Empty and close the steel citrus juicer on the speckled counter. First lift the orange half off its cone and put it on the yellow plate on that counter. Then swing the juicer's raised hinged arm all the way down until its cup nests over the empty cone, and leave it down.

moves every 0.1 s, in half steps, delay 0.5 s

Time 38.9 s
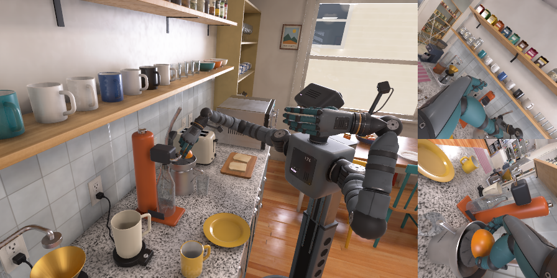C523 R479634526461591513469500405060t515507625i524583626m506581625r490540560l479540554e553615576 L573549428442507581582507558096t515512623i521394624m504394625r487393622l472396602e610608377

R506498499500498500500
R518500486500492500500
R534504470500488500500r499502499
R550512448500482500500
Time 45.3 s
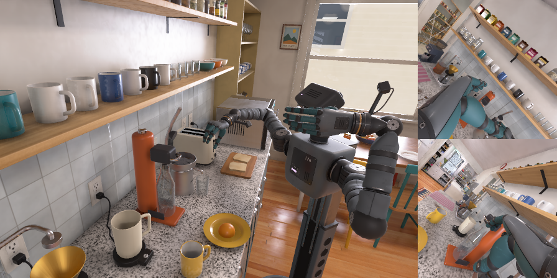C523 R506612515456579457454439435086t515497624i524597625m506597626r490541566l478539559e590602589 L573549428442507581582507558096t515512623i521394624m504394625r487393622l472396602e610609377

R453452548479528493500e487468492
R452458540478528495500
R454468528480526495500
R457476518482524496500
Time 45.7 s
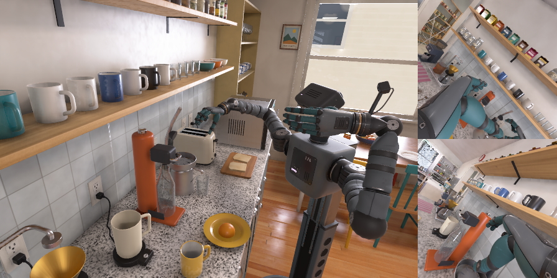C523 R496598530452575454440434455086t515497624i524597625m506597626r490541566l478539559e590601588 L573549428442507581581507558096t515512623i521394624m504394625r487393622l472396602e610609377

R466484509486520498500
R479488505490512499500
R494494501494506499500
R502498500
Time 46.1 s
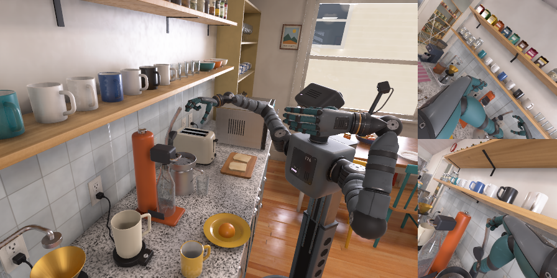C523 R485589539447570453429433480086t515497624i524597625m506597626r490541566l478539559e586594586 L572549428442507581581507558096t515512623i521394624m504394625r487393622l472396602e610609377

hold
hold
R491506491
R476514483
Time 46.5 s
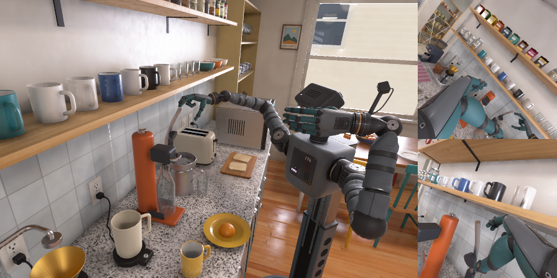C523 R478586541443568453426433493086t515497624i524597625m506597626r490541566l478539559e584589584 L572549428442507581581507558096t515512623i521394624m504394625r487393622l472396602e610608377

R461524474
R458526470
R486524472504498501500
R519520478508496499500
R551518483513494496500
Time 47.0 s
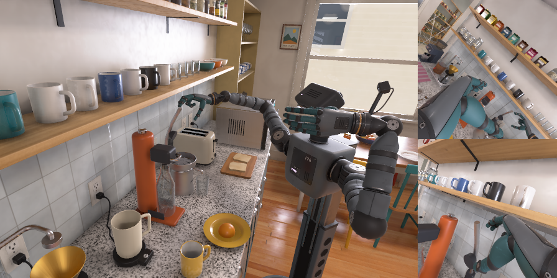C523 R477587539443568453426433493086t515497624i524597625m506597626r490541566l478539559e582589584 L573549428442507581581507558096t515512623i521394624m504394625r487393622l472396602e610608377

R571522484519490495500e544486504
R579532483523486493500e548490505
R577542483525486491500e546496504
R573552484526486489500e540500504
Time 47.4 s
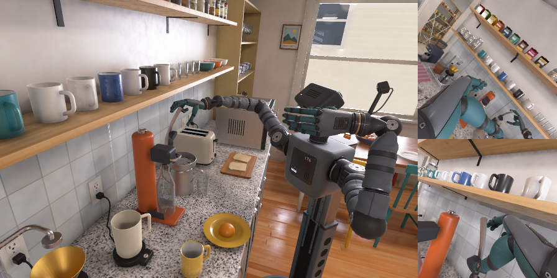C523 R470594533444569454426434491086t515497624i524597625m506597626r490541566l478539559e577587582 L572549428442507581581506558096t515512623i521394624m504394625r487393622l472396602e610608377

R567558485528486490500i500498501
R558566488530486490500
R552572489529488492500
R542576492527488492500i500498500
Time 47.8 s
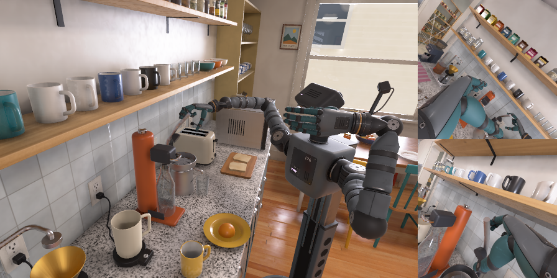C523 R486600530451578461424439475086t515497624i524598625m506597626r490541566l478539559e589585583 L573549428442507581581507558096t515512623i521394624m504394625r487393622l472396602e610608377

R531576494527490492500i500498500
R519566497523492495500
R512552500519494497500e483466479
R508538501512496498500i500501500
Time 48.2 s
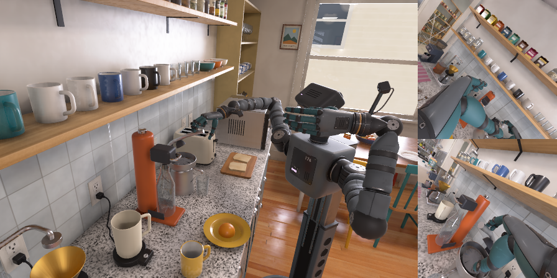C523 R500615528460588475424452456086t515497624i524598626m506597626r490541566l478539559e596583583 L573549428442507581582507558096t515512623i521394624m504394625r487393622l472396602e610609377

R504528499508498499500
R502522500508498499500
R502518500506498499500
R502510500
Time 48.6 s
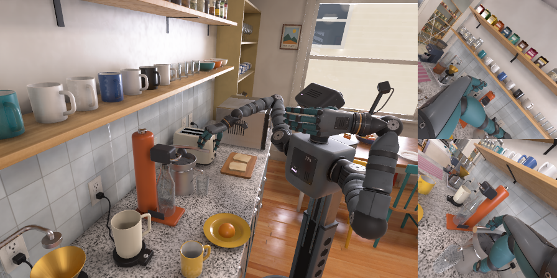C523 R505630527465593489426465443085t515497624i524596626m506598626r490541566l478539559e594577579 L573549428442507581581507558096t515512623i521394624m504394625r487393622l472396602e610609377

hold
R502508500
hold
Rm501499501
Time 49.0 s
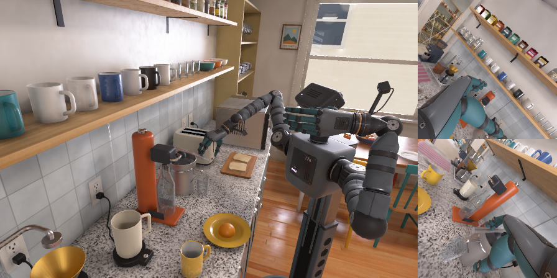C523 R506637527466594495427470439086t515497624i524597626m506597625r490541566l478539559e591572576 L573549428442507581581507558096t515512623i521394624m504394625r487393622l472396602e610608377

R502504500
R502490502
R506472503t500497500i500503500m502502501
R517448508t500491499i500506500m501508500
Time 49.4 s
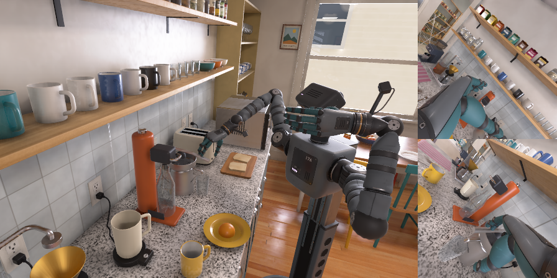C523 R506637527465594495427470439086t515497624i524597626m506598625r490541566l478539559e591571575 L573549428442507581581507558096t515512623i521394624m504394625r487393622l472396602e610609377

R532432515m500508499
R544432518i500505499
R548442521m499502500e546540515
R536458517e526542516
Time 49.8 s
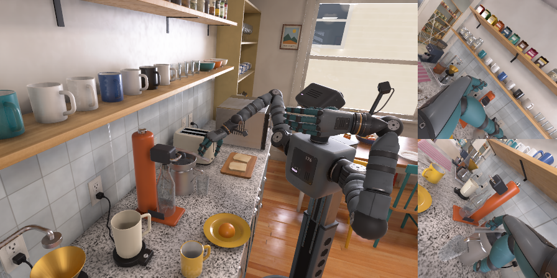C523 R506635528466594496427471439086t515497624i524597626m506598626r490541566l478539559e593574578 L572549428442507581581506558096t515512623i521394624m504394625r487393622l472396602e610609377

R523472511e508534513
R511486506e501518506
hold
hold
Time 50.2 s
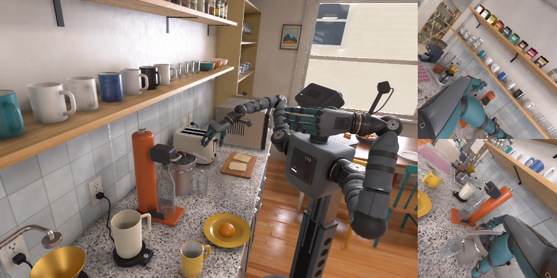C523 R513622531466594496427471439096t515488623i524605625m507606625r490541566l478539559e605583582 L573549428442507581582507557096t515512623i521394624m504394625r487393622l472396602e610608377

hold
hold
hold
hold
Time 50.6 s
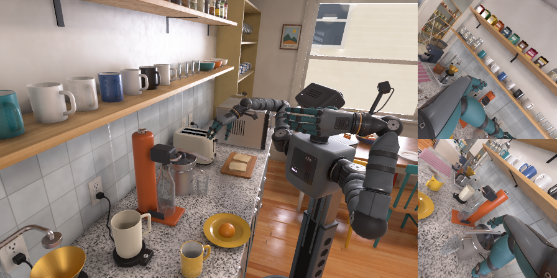C523 R517617533466594496427471439096t515488623i524606624m506606626r490541566l478539559e606588584 L572549428442507581582507558096t515512623i521394624m504394625r487393622l472396602e610609377

hold
hold
hold
hold
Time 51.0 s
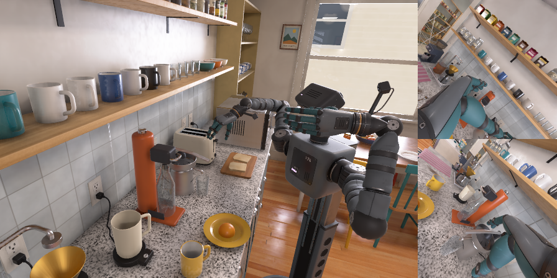C523 R517617533466594496427471439096t515488623i524606624m506606626r490541566l478539559e607588584 L573549428442507581582507558096t515512623i521394624m504394625r487393622l472396602e610609377

hold
hold
hold
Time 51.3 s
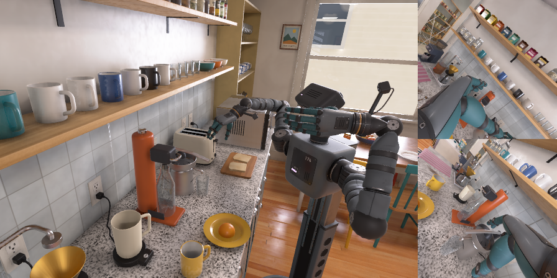C523 R517617533466594496427471439096t515488623i524606624m506606626r490541566l478539559e606588584 L573549428442507581581507558096t515512623i521394624m504394625r487393622l472396602e610609377

hold
hold
hold
hold
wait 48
done
